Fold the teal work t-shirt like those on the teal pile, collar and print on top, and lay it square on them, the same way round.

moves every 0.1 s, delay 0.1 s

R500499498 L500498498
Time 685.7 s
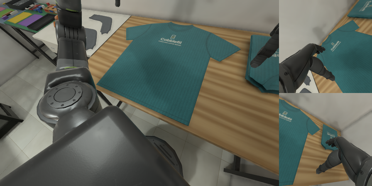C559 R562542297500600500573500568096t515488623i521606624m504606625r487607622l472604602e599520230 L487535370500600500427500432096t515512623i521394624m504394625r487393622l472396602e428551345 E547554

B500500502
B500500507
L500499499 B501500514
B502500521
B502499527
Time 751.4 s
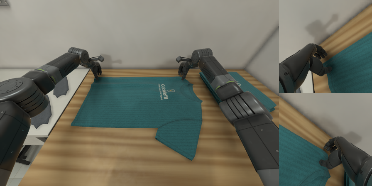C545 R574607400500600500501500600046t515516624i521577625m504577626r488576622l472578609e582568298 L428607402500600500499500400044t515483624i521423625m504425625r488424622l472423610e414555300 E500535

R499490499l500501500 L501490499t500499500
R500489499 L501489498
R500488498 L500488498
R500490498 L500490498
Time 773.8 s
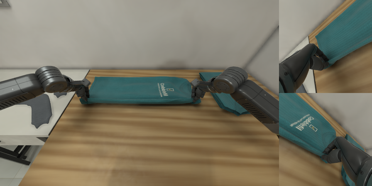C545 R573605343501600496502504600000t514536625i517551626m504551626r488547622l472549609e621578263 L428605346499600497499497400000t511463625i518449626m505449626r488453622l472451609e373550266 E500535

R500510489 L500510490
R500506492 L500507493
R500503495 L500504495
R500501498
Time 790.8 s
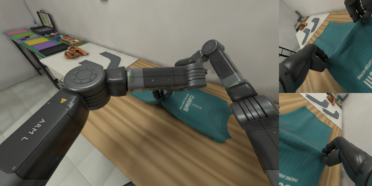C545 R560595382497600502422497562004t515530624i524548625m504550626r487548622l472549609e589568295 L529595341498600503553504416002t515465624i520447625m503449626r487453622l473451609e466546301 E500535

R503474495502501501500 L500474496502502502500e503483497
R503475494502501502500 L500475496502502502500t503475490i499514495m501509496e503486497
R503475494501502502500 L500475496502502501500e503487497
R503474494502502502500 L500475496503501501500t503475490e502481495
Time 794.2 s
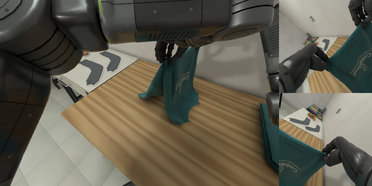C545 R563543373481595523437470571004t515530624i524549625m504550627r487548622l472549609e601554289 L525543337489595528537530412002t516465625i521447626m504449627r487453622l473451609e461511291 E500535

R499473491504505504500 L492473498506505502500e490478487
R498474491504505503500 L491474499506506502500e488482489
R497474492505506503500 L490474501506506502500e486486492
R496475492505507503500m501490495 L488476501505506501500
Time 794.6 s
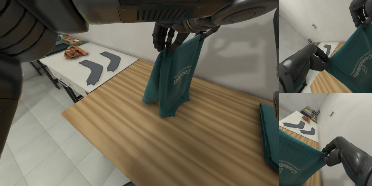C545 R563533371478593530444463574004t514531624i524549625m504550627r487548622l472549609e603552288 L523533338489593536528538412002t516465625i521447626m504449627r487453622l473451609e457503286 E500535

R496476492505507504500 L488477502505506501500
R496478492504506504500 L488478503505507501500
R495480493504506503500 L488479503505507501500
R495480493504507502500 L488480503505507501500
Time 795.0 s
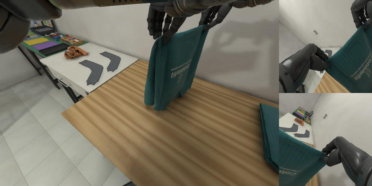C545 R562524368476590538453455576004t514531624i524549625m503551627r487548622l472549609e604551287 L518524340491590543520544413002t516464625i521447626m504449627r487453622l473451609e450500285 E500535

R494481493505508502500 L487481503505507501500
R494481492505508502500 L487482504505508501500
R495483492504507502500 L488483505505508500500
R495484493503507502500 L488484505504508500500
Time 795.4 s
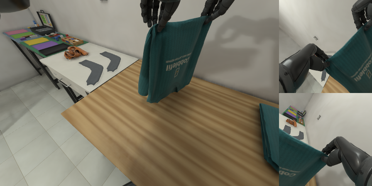C545 R560517366478586546462449578004t514531624i524549625m503551627r487548622l472549609e605550286 L514517342494586550510550414001t516464625i521447626m504449627r487453622l473451609e442498284 E500535

R495485493503508501500 L488485506504508500500
R494486493503508501500 L488486506503508500500
R493487492503508501500 L488487506503508500500
R494488493503508501500 L489488506503508500500
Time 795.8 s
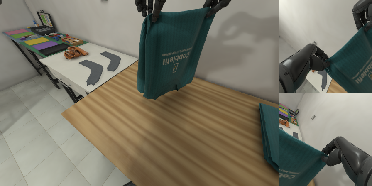C545 R559512364482584551472446579004t513531624i524549625m503551627r487548622l472549609e605547286 L510512345500584554500554416001t516464625i521447626m504449627r487453622l473451609e433499284 E500535

R494489493502507500500 L490490506503507500500
R495491494502506500500 L491492505502506499500
R496494495501505500500 L493494504502505499500
R496495497501504500500 L495495503
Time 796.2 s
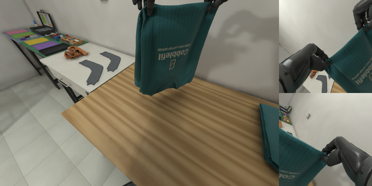C545 R557508362487582555480443580004t513531624i524549625m503551627r487548622l472549609e605545286 L507508348506582557493557418001t517464625i521447626m504449627r487453622l473451609e427501284 E500535

L497497501501502500500
L498498499
hold
R499498498
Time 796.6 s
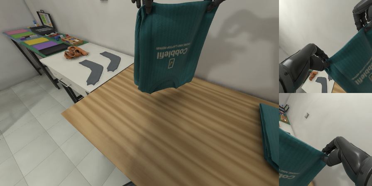C545 R557508362488582556482443580004t513531624i524549625m503551627r487548622l472549609e604545287 L506508349507582557491558419001t517464625i521447626m504449627r487453622l473451609e424502284 E500535

hold
hold
hold
hold
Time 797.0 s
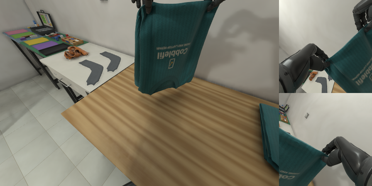C545 R557508362488582556482443580004t513531624i524549625m503551627r487548622l472549609e604544287 L506508349507582557491558419001t517464625i521447626m504449627r487453622l473451609e424502284 E500535

hold
hold
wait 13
B499500496
B498499487
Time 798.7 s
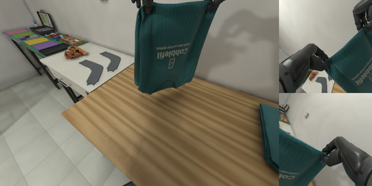C545 R557508362488582556482443580004t513531624i524549625m503551627r487548622l472549609e604544287 L506508349507582557491558419001t517464625i521447626m504449627r487453622l473451609e424502284 E500535

B496498476
B494497466
B492496458
B491496449
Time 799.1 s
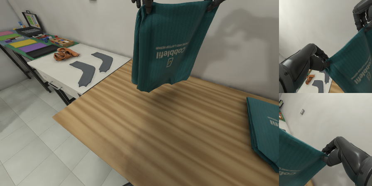C545 R557508362488582556482443580004t512531624i524549625m503551627r487548622l472549609e603544288 L506508348507582557491558419001t517464625i521447626m504449627r487453622l473451609e423502283 E500535

B490496441
B489495435
B487494430
B486494424
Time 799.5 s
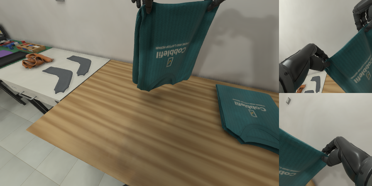C545 R557508362488582556482443580003t512531624i524549625m503551627r487549622l472549609e602544290 L506508349507582557491558419001t517464625i521447626m504449627r487453622l473451609e422502283 E500535

B486494421
Rr501498499 B486494420
B485494419
Rt506525492 B485495420
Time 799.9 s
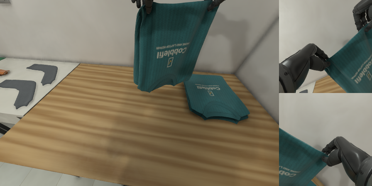C545 R557508362488582556482443580003t511531624i524548625m503551627r487549622l472549609e601544291 L506508349507582557491558419001t518464625i521447626m504449626r487453622l473451609e422502283 E500535

B486495423
B487494425
B488494430
Rt507526491 B489495436
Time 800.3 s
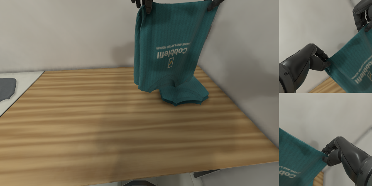C545 R557507362488582556482443580003t511531624i524548625m503551628r487549622l472549609e601544290 L506508349507582558491558419001t518464625i521447626m504450626r487453622l473451609e422502283 E500535

B490496444
B491496452
B493497460
B495498468
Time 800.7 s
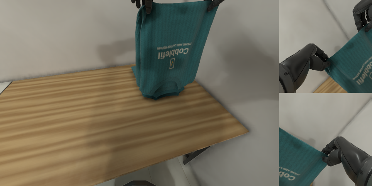C545 R556508362488582556482443580003t510531624i524548625m503551628r487549622l472549609e602545289 L506508349507582557491558419001t518464625i521447626m504450626r487453622l473451609e423502284 E500535

B496499479
B498499489
hold
hold
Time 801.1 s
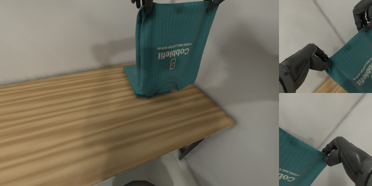C545 R556508362488582556482443580003t510531624i524548625m503551628r487549622l472549609e604545287 L506508349507582558491558419001t518464625i521447626m504450626r487453622l473451609e424502285 E500535

hold
hold
L499498498500500500500
L499498498
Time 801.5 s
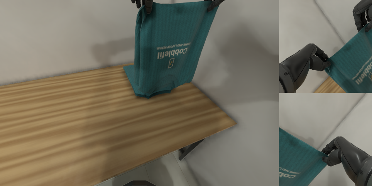C545 R557508362488582556482443580003t510531624i524548625m503551628r487549622l472549609e604545287 L506508349507582557491558419001t518464625i521447626m504450626r487453622l473451609e424502284 E500535

hold
hold
hold
hold
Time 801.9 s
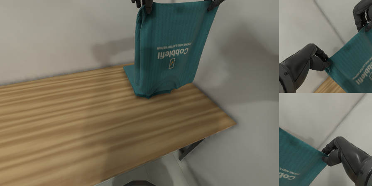C545 R557508362488582556482443580003t510531624i524548625m503551628r487549622l472549609e604545287 L506508349507582557491558419001t518464625i521447626m504450626r487453622l473451609e425502284 E500535

hold
hold
hold
hold
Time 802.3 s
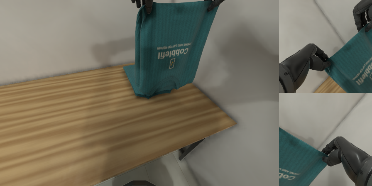C545 R557508362488582556482443580003t510531624i524548625m503551628r487549622l472549609e604545287 L506508349507582557491558419001t518464625i521447626m504450626r487453622l473451609e424502284 E500535

hold
hold
hold
hold
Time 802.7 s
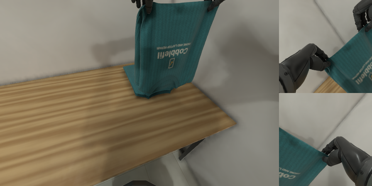C545 R557508362488582556482443580003t510531624i524548625m503551628r487549622l472549609e604545287 L506508349507582557491558419001t518464625i521447626m504450626r487453622l473451609e424502284 E500535

hold
hold
hold
hold
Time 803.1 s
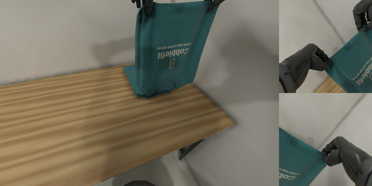C545 R557508362488582556482443580003t510531624i524548625m503551628r487549622l472549609e604545287 L506508349507582557491558419001t518464625i521447626m504450626r487453622l473451609e424502284 E500535

hold
hold
hold
hold
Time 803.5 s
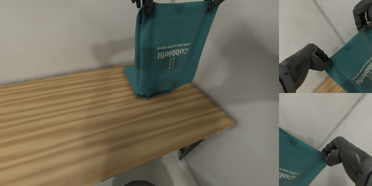C545 R557508362488582556482443580003t510531624i524548625m503551628r487549622l472549609e604545287 L506508349507582557491558419001t518464625i521447626m504450626r487453622l473451609e424502284 E500535

hold
R500501499500499500500 L500501497500499500500
R501504499499498500500 L502504495499498500500
R503508499499496500500 L505508493498496500500
R503511499498495500500 L506512492498495501500
R503516501497495500500 L506516492498495501500
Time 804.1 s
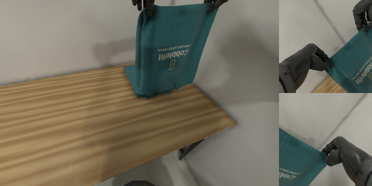C545 R557509362486582555480443580003t510531624i524548625m503551628r487549622l472549609e605546286 L507510347505582556493557418001t518464625i521447626m504450626r487453622l473451609e426501285 E500535

R502519502497495499500 L505520493497496500500
R500522503497496499500 L502522497496497500500
R498522503497498499500 L500523499496497500500
R497522504497499499500 L498522502497498500500e502506505
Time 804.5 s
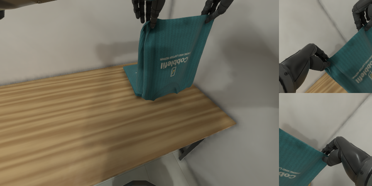C545 R558518363484585551474447581003t510531624i524548625m503551627r487549622l472549609e607551285 L509518345501585553498553415001t518464625i521447626m504450626r487453622l473451609e430502286 E500535

R497522505497499499500 L497522504497499500500e499507505
R496520508497499499500 L496521508497500500500e498509506
R495519511497500499500 L495519510497500500500
R493517514498500499500 L493516514498500500500
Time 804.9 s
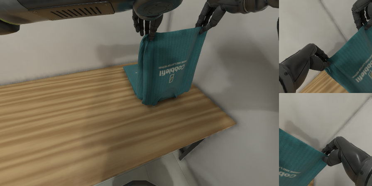C545 R558527365484587547472451582003t510531624i524548625m503551627r487549622l472549609e607555285 L509527347500587549499549413001t518464625i521447626m504450626r487453622l473451609e430505289 E500535

R492515516498500499500 L492514516498500500500
R492512517 L492512518498500500500
R492510518499500499500 L492512518
R492511518 L492512518499500499500
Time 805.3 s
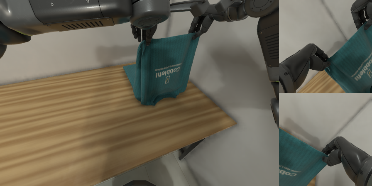C545 R555534372485589544471454584003t510531624i524548625m503551627r487549622l472549609e604557287 L507534354500589546499546411001t518464625i521447626m504450626r487453622l473451609e429509291 E500535

R492512518 L492512518
R492513518499501500500 L492512518
R493513517 L492513517499500500500e499509505
R492513517 L492513517e500507504
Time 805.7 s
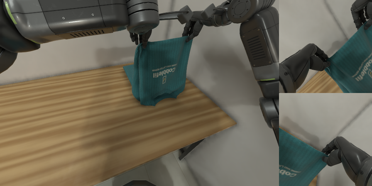C545 R553539380485589543471455585003t510531624i524548625m503551627r487549622l472549609e600558290 L504539362501589545499545411001t518464625i521447626m504450626r487453622l473451609e427514294 E500535

R492513517500500499500 L492513517
R492513517 L492514517
R492513517 L492514517500500500500
R492513517500500500500 L492514517
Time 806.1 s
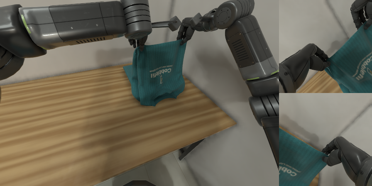C545 R550545387486590542471456585003t510531624i524548625m503551627r487549622l472549609e595560293 L501545369500590544499544410001t518464625i521447626m504450626r487453622l473451609e427518295 E500535

R493513517 L492513517
R492513516 L492513517
R492514516500500500500 L492514517499500500500
R492514517 L492514516
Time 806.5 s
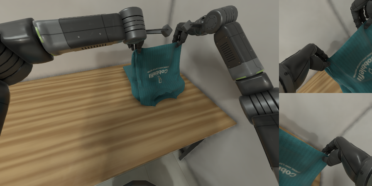C545 R548551394486590541471456585003t510531624i524548625m503551627r487549622l472549609e590561295 L499551376500590544499544410001t518464625i521447626m504450626r487453622l473451609e426522297 E500535

R493514517499500499500 L492514516e503508504
R493514516 L492514517
R492513516 L493514517
R493513516 L493514516
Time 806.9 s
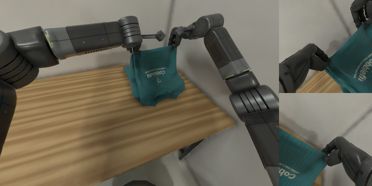C545 R545558402486591540470458586003t510531624i524548625m503551627r487549622l472549609e584561298 L496557384500590543499543410001t518464625i521447626m504450626r487453622l473451609e427526298 E500535

R492513516 L493514515
R493512514 L493512514500500500500
R494510512500501500500 L494510512
R496507508 L496507509
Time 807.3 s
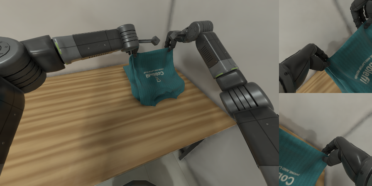C545 R542563409486591540470458586003t510531624i524548625m503551627r487549622l472549609e578560300 L493564390500590543499543410001t518464625i521447626m504450626r487453622l473451609e428531300 E500535

R497505505 L497505506
R499502502 L498502502
hold
hold
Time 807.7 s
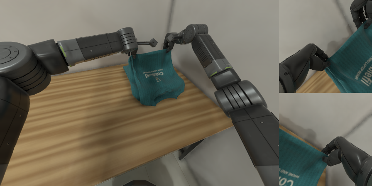C545 R541566412486591540471458586003t510531624i524548625m503551627r487549622l472549609e574559301 L492566393500591543499543409001t518464625i521447626m504450626r487453622l473451609e429533301 E500535

hold
hold
L499499499
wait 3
R500499497
R501499496 L501498497 B502500500
R502499494 L502498495 B503501501
R503499493 L503499494 B505501502
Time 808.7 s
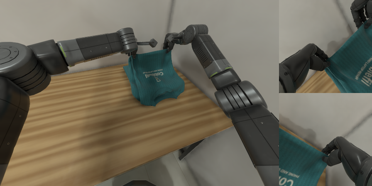C545 R541566411487591540471457586003t510531624i524548625m503551627r487549622l472549609e575560301 L492566393500590543499543410001t518464625i521447626m504450626r487453622l473451609e429533301 E500535

R504499491 L503499492500501499500 B507501503
R506498489e513503495 L505498490 B508502503
R507499488500501500500 L506499489500501500500 B510502503
R507498485 L507499486 B511502503
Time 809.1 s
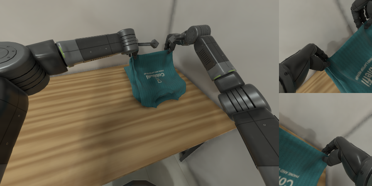C545 R543567408487591540471458586003t510531624i524548625m503551627r487549622l472549609e579562299 L494566391501590543499543410001t518464625i521447626m504450626r487453622l473451609e428533301 E500535

R508499484 L508500486499501500500 B512503504
R509499483499501500500 L509499485 B513503505
R509498482 L508498484500501500500e501495499 B514503505
R509498481500501500500 L509499483500501500500e501496499 B515503505
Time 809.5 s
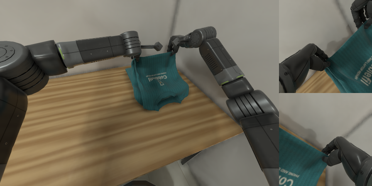C545 R547567403487591540472458586003t510531624i524548625m503551627r487549622l472549609e586566296 L497567386501591542498542409001t518464625i521447626m504450626r487453622l473451609e428532301 E500535

R511498480500501500500 L510499481e501496499 B516504505
R510498480500501500500 L510498482500501500500e501497499 B516503506
R510500480 L509499482500502500500e501496499 B516503506
R510498479500501500500 L509498482 B516503505
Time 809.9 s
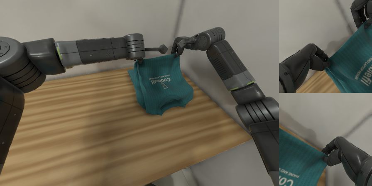C545 R551567395488591541474458587003t510531624i524548625m503551627r487549622l472549609e594569292 L501567379502591542496542410001t518464625i521447626m504450626r487453622l473451609e428530300 E500535

R511499479 L509499481 B516504505
R509498480499501500500 L509499482500501500500 B516504505
R509498481499501500500 L509499482 B515503505
R508499482500501500500 L508499483499501500500 B514503505
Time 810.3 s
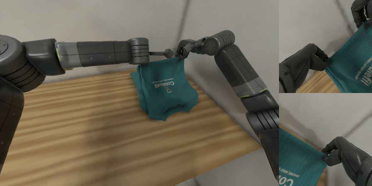C545 R555567388489591541475458587003t510531624i524548625m503551627r487549622l472549609e601572287 L505567372503590543495543410001t518464625i521447626m504450626r487453622l473451609e428529300 E500535

R509499482500501500500 L508498483 B514503505
R507498483500501500500 L506498485500501500500 B513503504
R506498485500501500500 L506499487 B512502504
R505499487 L505499489500501500500 B510502504
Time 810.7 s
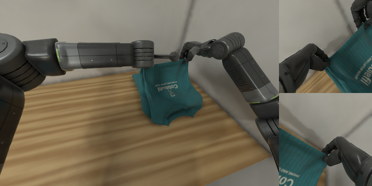C545 R559567381489591541476458587003t510531624i524548625m503551627r487549622l472549609e606573282 L509567366503591542494542410001t518464625i521447626m504450626r487453622l473451609e429528300 E500535

R505498488 L504498489 B508502503
R504498490 L503498491500501500500 B507502502
R502498491500501500500 L502498492e502496499 B506501502
R501499495 L501499495 B504501502
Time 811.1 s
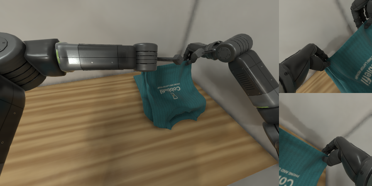C545 R561567376489590541477457587003t510531624i524548625m503551627r487549622l472549609e609574279 L511567362503591542492542410001t518464625i521447626m504450626r487453622l473451609e430528300 E500535

R501499497
hold
R499498498 L499499498
hold
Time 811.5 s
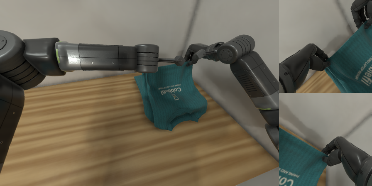C545 R562567375490591541478458588003t510531624i524548625m503551627r487549622l472549609e610574278 L512567361504591542492542410001t518464625i521447626m504450626r487453622l473451609e430527300 E500535

hold
hold
hold
hold
